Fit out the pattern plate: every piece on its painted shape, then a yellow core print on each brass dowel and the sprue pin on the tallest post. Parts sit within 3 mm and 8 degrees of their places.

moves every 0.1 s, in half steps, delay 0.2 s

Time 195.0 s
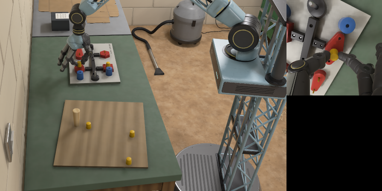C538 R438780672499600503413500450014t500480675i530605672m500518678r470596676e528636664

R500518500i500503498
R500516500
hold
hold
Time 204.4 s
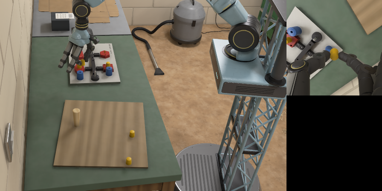C538 R446757645501600500437500422017t500479676i530616664m500519678r470613667e538618655

R476520621500502502500
R476522621
R476526621
R476532617502502500500
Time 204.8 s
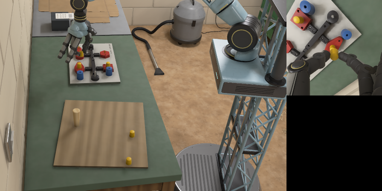C538 R441761671501600500436500423017t500479676i530616664m500519678r470613667e537625667

R477538611
R481542595
R486542575
R490536545
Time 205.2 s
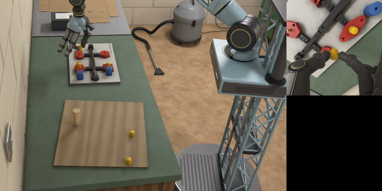C538 R436767695501600500436501423017t500479676i530616664m500519678r470613667e534637678

R495526520
R498514506
R500504502
hold
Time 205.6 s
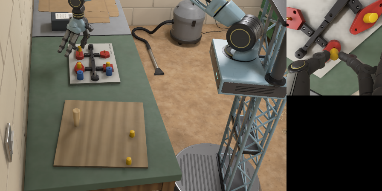C538 R435774704501600500436501423017t500479676i530616664m500519678r470613667e531645684

hold
R502506498500500502500t500505499m500492498
R502512498500500504500t500511496m500484494
R502512500t500517493i500498501m500474489r500501499
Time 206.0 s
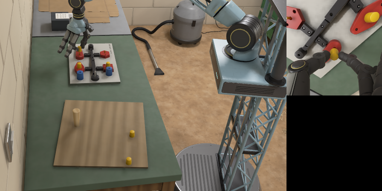C538 R435775704501600500436501423017t500479676i530616664m500519678r470613667e531646684

R500508500t500519492i500495503m500471487r500499501
R500508500i500495504r500498502
R500510500i500498501r500498501
R500512500r500498501
